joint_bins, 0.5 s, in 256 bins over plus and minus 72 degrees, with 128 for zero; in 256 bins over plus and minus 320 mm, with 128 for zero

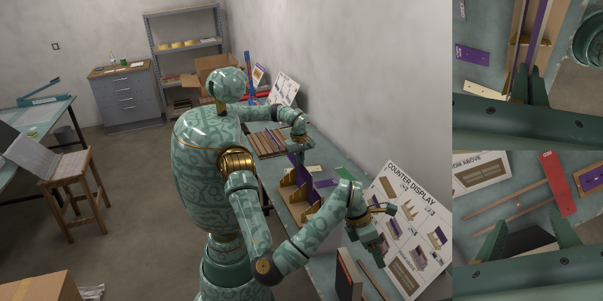R joints 1 60 29 122 105 -140 72, 381 -527 203, 30 -26 -92, -21 -96 21, 60. L joints 84 14 -75 113 130 -134 56, 373 12 196, 4 0 -100, -100 -1 -4, 3. Torso joints 338. Base. Camera -50 -1082 933, 9 87 -48, 98 -17 -13

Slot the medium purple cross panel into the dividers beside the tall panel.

128 128 128 128 128 128 128 139 117 120 126 119 117 129 124 1 128 128 128 128
